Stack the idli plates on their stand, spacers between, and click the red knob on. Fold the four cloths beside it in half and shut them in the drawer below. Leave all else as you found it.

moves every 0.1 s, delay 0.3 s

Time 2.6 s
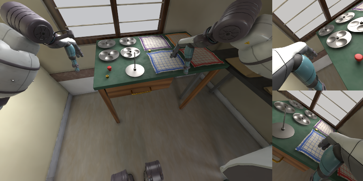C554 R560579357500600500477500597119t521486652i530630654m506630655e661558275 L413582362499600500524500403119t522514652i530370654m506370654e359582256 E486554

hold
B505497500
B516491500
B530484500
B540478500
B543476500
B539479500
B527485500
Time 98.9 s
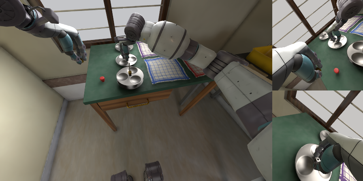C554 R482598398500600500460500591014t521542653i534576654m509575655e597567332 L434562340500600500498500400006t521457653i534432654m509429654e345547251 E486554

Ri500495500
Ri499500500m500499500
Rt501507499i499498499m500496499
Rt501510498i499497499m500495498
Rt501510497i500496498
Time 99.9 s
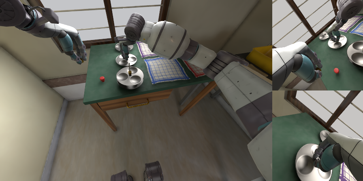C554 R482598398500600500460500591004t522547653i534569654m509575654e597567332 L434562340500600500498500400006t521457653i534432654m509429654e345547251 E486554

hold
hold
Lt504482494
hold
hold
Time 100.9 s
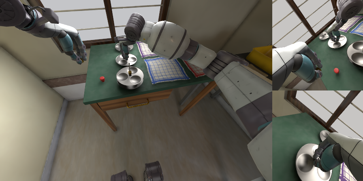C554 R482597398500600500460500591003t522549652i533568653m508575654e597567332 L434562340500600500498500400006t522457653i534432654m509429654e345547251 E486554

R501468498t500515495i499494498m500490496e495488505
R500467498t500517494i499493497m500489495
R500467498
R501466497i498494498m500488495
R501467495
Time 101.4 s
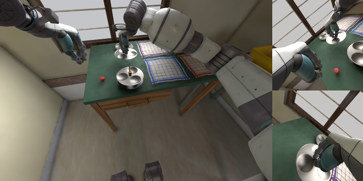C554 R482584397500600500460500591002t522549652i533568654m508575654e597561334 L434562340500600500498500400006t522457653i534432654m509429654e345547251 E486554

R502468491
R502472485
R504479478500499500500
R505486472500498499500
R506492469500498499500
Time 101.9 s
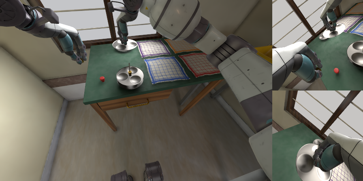C554 R482566395499600500460500591002t522549652i533567653m509575655e595553336 L434562340500600500498500400006t522457653i534432654m509429654e345547251 E486554

R505497468499498500500
R505500468499498500500
R505500468
R505499467500499500500
R506500467499498500500
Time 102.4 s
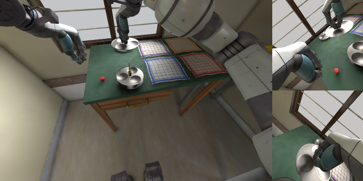C554 R485560380500600500457500590002t522549652i533567653m509575655e600550335 L434562340500600500498500400006t522457653i534432654m509429654e345547251 E486554

R506500467499498500500t499517493i499496498
R505500468499498500500
R505500468499498499500
R505501469499498499500e503503498
R505502472
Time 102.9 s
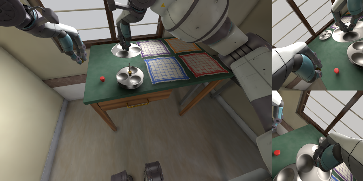C554 R488560362499600500454499589002t522549652i533567653m509575655e606551332 L434562340500600500498500400006t522457653i534432654m509429654e345547251 E486554

R504503477499499500500 Lt502482494
R502504486
R501506493
R500505498t499516494i499496499m499487494
hold
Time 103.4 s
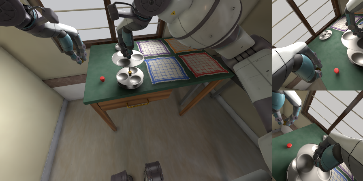C554 R490560347500600500452500588002t521549652i533567653m509576655e609552331 L434562340500600500498500400006t522457653i534432654m509429654e345547251 E486554

R500500500
hold
R500500500501500500500
R501502499503500501500
R502504497504500502500
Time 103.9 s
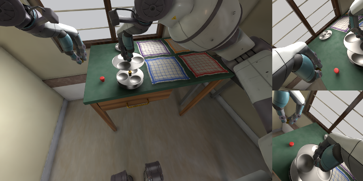C554 R490562345500600499452500588002t521549652i533567654m509575655e609553330 L434562340500600500498500400006t521457653i534432654m509429654e345547251 E486554

R503504498504500501500
R501504499
R500505500
R499505500
R500504500
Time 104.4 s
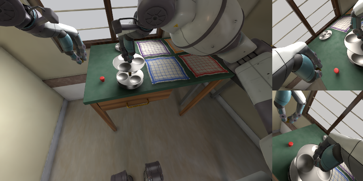C554 R491564345498600505452495587002t521549652i533567654m509575655e611554329 L434562340500600500498500400006t521457653i534432654m509429654e345547251 E486554

R500503500
R500502500
R500502500
R500503500
R500503500
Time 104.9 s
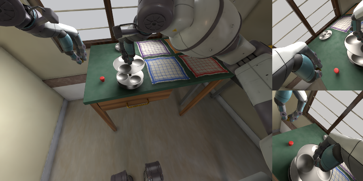C554 R491566345499600505452495587002t521549652i533567654m509575655e612555329 L434562340500600500498500400006t521457653i534432654m509429654e345547251 E486554

R500503500
R500504500
R500505500
R500505500
R500505499
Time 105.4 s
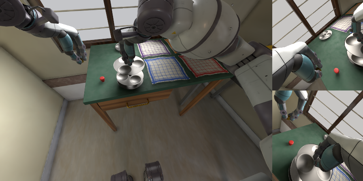C554 R491568345499600505452495587002t521549652i533567654m509575655e612556328 L434562340500600500498500400006t521457653i534432654m509429654e345547251 E486554

R500505499t498516494m499486493
R500506500
R501506500
R501505500
R500505500
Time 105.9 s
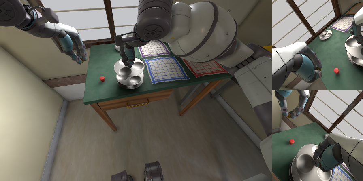C554 R491571344499600505452495587001t521549652i533567654m508575654e613558327 L434562340500600500498500400006t521457653i534432654m509429654e345547251 E486554

R500505500
R500505500
R500505500
R500506500
R500506500
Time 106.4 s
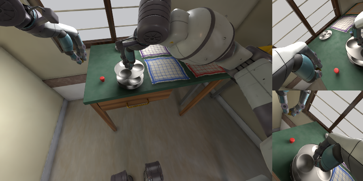C554 R491574345499600505452495587001t521549652i533567654m508575654e613560327 L434562340500600500498500400006t521457653i534432654m509429654e345547251 E486554

R500505500
R500505500i500497499
R500505500
R500505500
hold
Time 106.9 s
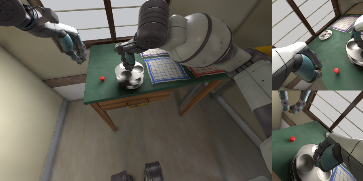C554 R491577345499600505452495587001t521549652i533567654m508575654e614561326 L434562340500600500498500400006t521457653i534432654m509429654e345547251 E486554

hold
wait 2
R500500500
R500501500
R500502500
R500502500
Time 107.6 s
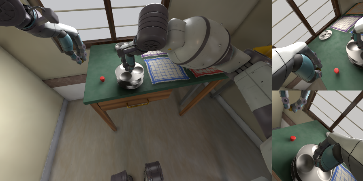C554 R491579345499600505452495587001t521549652i534567654m508575654e614562325 L434562340500600500498500400006t521457653i534432654m509429654e345547251 E486554

R500502500
R500502500
R500502500
R500502500
R500500500
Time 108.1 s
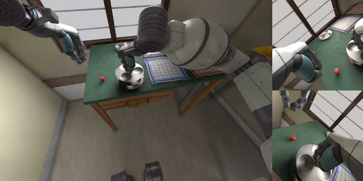C554 R491580345499600505452495587001t521549652i534567654m508575654e615563325 L434562340500600500498500400006t521457653i534432654m509429654e345547251 E486554

hold
R500500500
hold
hold
hold
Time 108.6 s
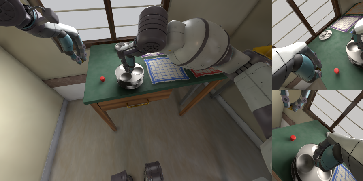C554 R491580345499600505452495587001t521549652i534567654m508575654e615563325 L434562340500600500498500400006t521457653i534432654m509429654e345547251 E486554

Rt497515494i499498499m500488494
Rt499507498i500499500m500494498
Rt500499500i500501500m499500500
Rm499500500
Ri500501500m500500499
Rt500499500i500501500m501501500
Rt500498500i500502500m501502500
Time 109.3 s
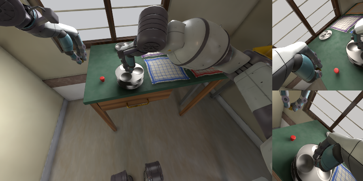C554 R491580345499600505452495587004t521548652i534568654m508576655e615563325 L434562340500600500498500400006t521457653i534432654m509429654e345547251 E486554

Rt500492500i500508500m500506500
Rt500486500i501515500m501510499
Rt500483501i500514501m501508500
Rt500486500i499507501m501503500
Rt500490500m500499500
Ri500499500m500497500
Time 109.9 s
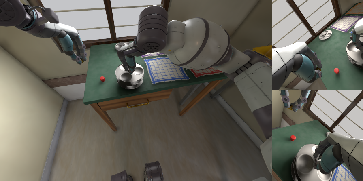C554 R491580345499600505452495587019t521540652i534577654m508583654e615563325 L434562340500600500498500400006t521457653i534432654m509429654e345547251 E486554

Rt501498501m500497500
Rt501501501
Rt501503501
Rt500504500
Rt500504500i500498500m500498500
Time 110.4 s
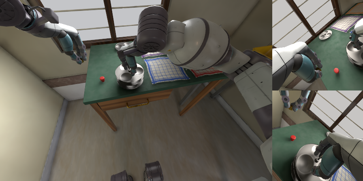C554 R491580345499600505452495587038t521526653i534583654m509584654e615563325 L434562340500600500498500400006t521457653i534432654m509429654e345547251 E486554

Rt500512498i499494499m500494499
Rt501519495i499491498m499491497
Rt500501500i500502500m500502500
Rt499493502m500506502 Lt501482494
hold
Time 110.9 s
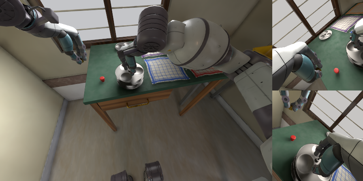C554 R491580345499600505452495587028t522532653i534581654m509581654e615563325 L434562340500600500498500400006t521457653i534432654m509429654e345547251 E486554

R500495500
R500487500t500497501
R500476500t500499500
R500466500
R499461505t500501500
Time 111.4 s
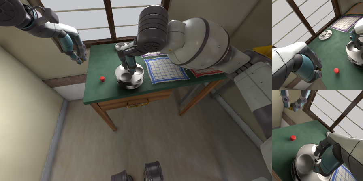C554 R491580345499600505452495587029t521533653i534582654m509583655e614562325 L434562340500600500498500400006t521457653i534432654m509429654e345547251 E486554

R498461512
R496474525499501500500
R494490538499503500500
R493502545499503500500
R493505546500503500500
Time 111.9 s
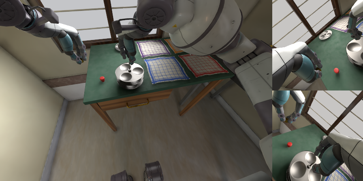C554 R491562347498600505452495587030t521533654i534582654m509583655e611553330 L434562340500600500498500400006t521457653i534432654m509429654e345547251 E486554

R493506546500503500500
R493506546500503500500
R492506546500503500500
R492506546501503500500
R493506547501503500500
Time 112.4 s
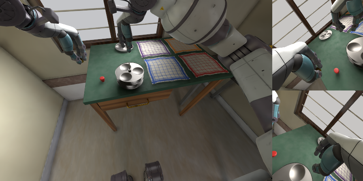C554 R487561369499600502456497590030t521533654i534582654m509583655e605552333 L434562340500600500498500400006t521457653i534432654m509429654e345547251 E486554

R493506546500503500500
R493506546500503500500
R492506546501503500500
R492506546501503500500
R493506546501503500500
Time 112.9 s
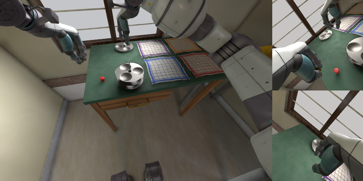C554 R483564394500600501461499592030t521533654i534582654m509583655e596552336 L434562340500600500498500400006t521457653i534432654m509429654e345547251 E486554

R493508546501503500500
R492509546501503500500 Lt503482494
R492516542e474504505
R493525537501501501500
R493534533
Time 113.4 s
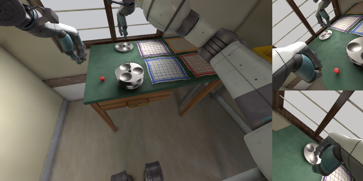C554 R480567418500600500466500594030t521533654i534582654m509583655e583550341 L434562340500600500498500400006t521457653i534432654m509429654e345547251 E486554

R493536530
R493534525
R494530521
R496523516
R498516510
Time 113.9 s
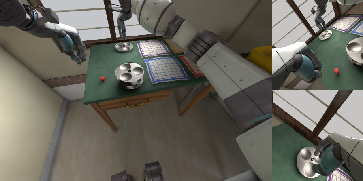C554 R476580438500600499468501595030t521533654i534582654m509583655e571553342 L434562340500600500498500400006t521457653i534432654m509429654e345547251 E486554

R500509505
R500503502
hold
hold
Rt500501500m500499500
